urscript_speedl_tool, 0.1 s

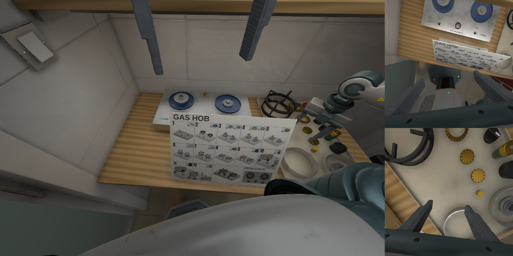R 502 491 335, 0 100 1, 70 0 -71, 84. L 18 87 197, 1 100 0, 96 -1 27, 128. Base. Camera 583, 0 80 60, 100 0 0

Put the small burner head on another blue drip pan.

speedl(in_tool([0.023, 0.233, 0.034, 0.00, 0.00, 0.00]), a=5) # right
rq_move(88) # right
speedl(in_tool([0.000, 0.000, 0.000, 0.00, 0.00, 0.00]), a=5) # left
rq_move(0) # left
set_base([0.000, 0.000, 0.00])
